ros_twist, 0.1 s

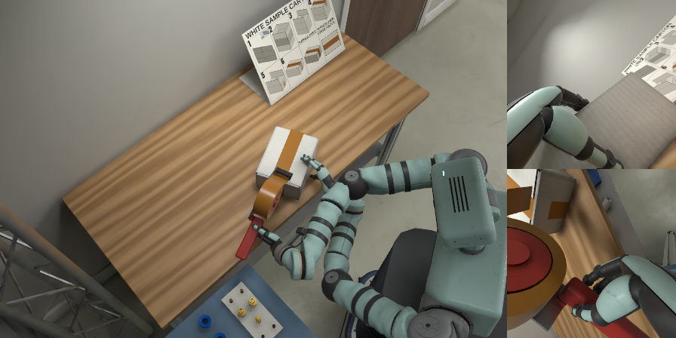R 609 69 148, 96 -27 7, 0 -26 -97, 16, tips 15 22 105, 24 50 106, 4 51 105. L 536 -233 66, 81 -38 -45, -41 19 -89, 78, tips 13 6 105, 17 -85 106, 3 -85 105. Base. Camera 387 535 1419, 21 -45 -87, -93 -36 -4

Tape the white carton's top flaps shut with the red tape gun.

right_twist: {linear: {x: 0.000, y: 0.000, z: 0.000}, angular: {x: 0.00, y: 0.00, z: 0.00}}
right_gripper: {position: 0.000}
right_thumb: {thumb_x: 0.000, thumb_y: 0.000, thumb_z: 0.000}
right_index: {index_x: 0.000, index_y: 0.030, index_z: 0.017}
right_middle: {middle_x: 0.000, middle_y: 0.000, middle_z: 0.000}
left_twist: {linear: {x: 0.000, y: 0.000, z: 0.000}, angular: {x: 0.00, y: 0.00, z: 0.00}}
left_gripper: {position: 0.063}
left_thumb: {thumb_x: 0.000, thumb_y: 0.000, thumb_z: 0.000}
left_index: {index_x: 0.000, index_y: 0.000, index_z: 0.000}
left_middle: {middle_x: 0.000, middle_y: 0.000, middle_z: 0.000}
cmd_vel: {linear: {x: 0.000, y: 0.000}, angular: {z: 0.00}}
